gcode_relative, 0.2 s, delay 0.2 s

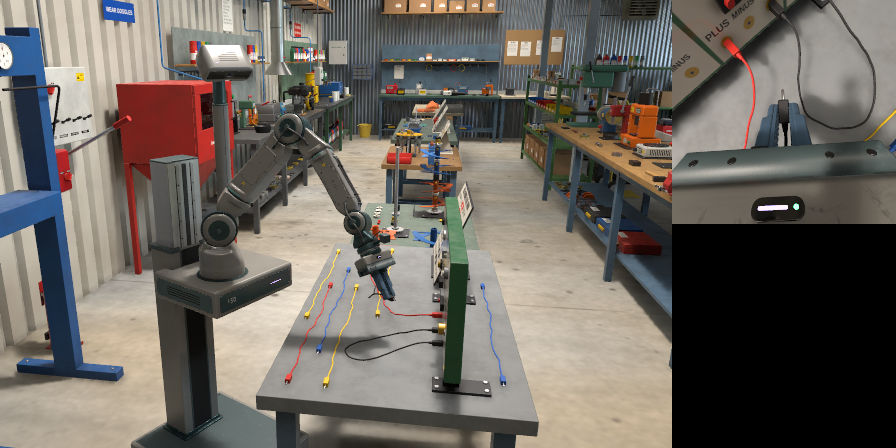R 617 120 128, 56 -11 -82, -19 -98 0, 12. Base. Camera 1415 -1191 773, -58 77 -28, 80 60 0

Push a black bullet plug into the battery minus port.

G91 G1 X22.2 Y-4.4 Z-10.0 A-0.4 B0.2 C9.1 S0.0
